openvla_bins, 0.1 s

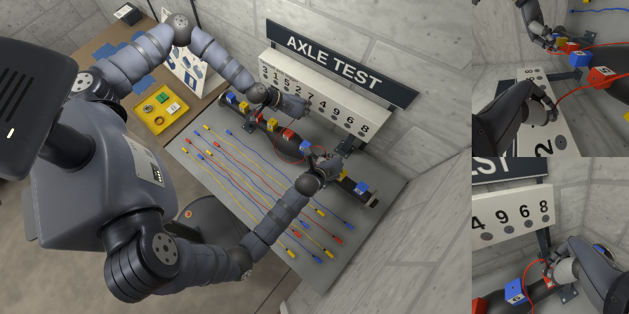R 336 -4 897, 10 -33 94, 98 -14 -15, 0, tips 18 37 124, 17 54 125, 6 44 72, -10 41 63, -21 39 57. L 257 -186 924, 62 -24 74, -69 -62 38, 0, tips 18 -39 124, 16 -56 126, 6 -43 72, -10 -40 63, -21 -39 57. Base. Camera 1027, -14 -40 -91

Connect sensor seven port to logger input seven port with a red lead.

128 129 132 127 127 129 1 129 128 129 128 128 128 128 128 127 128 128 127 128 129 127 130 125 129 128 128 128 1 128 128 128 128 128 128 128 128 127 128 128 128 128 127 127 128 128 128
